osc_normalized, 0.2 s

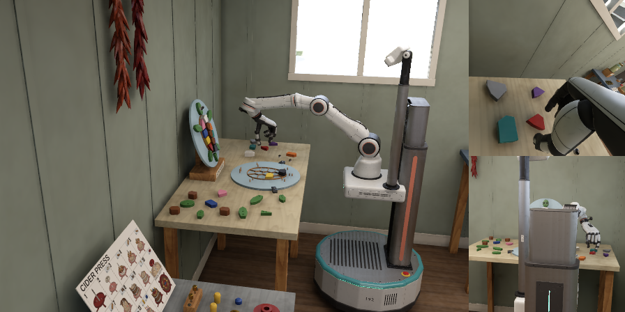R 678 -193 58, 0 0 -100, -71 -70 0, 37, tips 21 26 176, 22 106 178, 9 62 105, -14 57 93, -31 56 85. Base. Camera 314 2678 1032, 18 -92 -35, -98 -19 1

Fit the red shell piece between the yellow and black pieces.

[-0.021, -0.022, -0.057, 0.002, 0.003, -0.017, 0.51, 0.000, 0.020, 0.000, 0.000, -0.017, 0.000, 0.000, 0.000, 0.000, 0.000, 0.000, 0.000, 0.000, 0.000, 0.000, 0.000, 0.000, 0.000]
